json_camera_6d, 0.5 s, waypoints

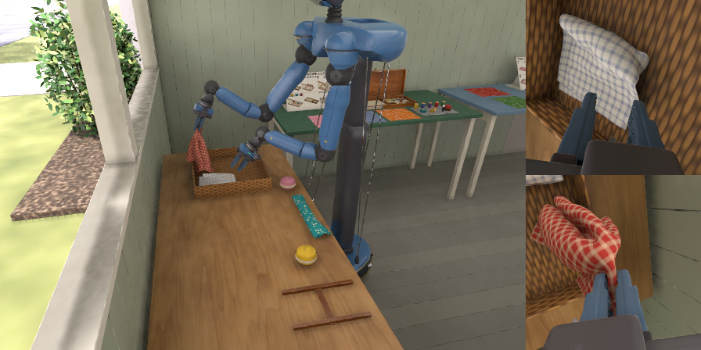R -343 -248 1883, -38 85 36, -90 -25 -37, 10. L -136 -42 1832, -61 73 32, 76 42 49, 34. Base. Camera 929, -2 -88 -48
{"right": {"position": [-0.343, -0.248, 1.883], "rotation": [0.222, 0.463, -0.858, -0.896, -0.250, -0.366], "gripper": 0.010}, "left": {"position": [-0.136, -0.042, 1.832], "rotation": [-0.219, -0.544, 0.810, 0.764, 0.420, 0.489], "gripper": 0.034}, "base": [0.000, 0.000, 0.000]}

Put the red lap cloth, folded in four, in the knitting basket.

{"right": {"position": [-0.342, -0.249, 1.884], "rotation": [0.221, 0.463, -0.858, -0.896, -0.250, -0.366], "gripper": 0.008}, "left": {"position": [-0.136, -0.054, 1.825], "rotation": [-0.214, -0.577, 0.788, 0.782, 0.382, 0.492], "gripper": 0.034}, "base": [0.000, 0.000, 0.000]}
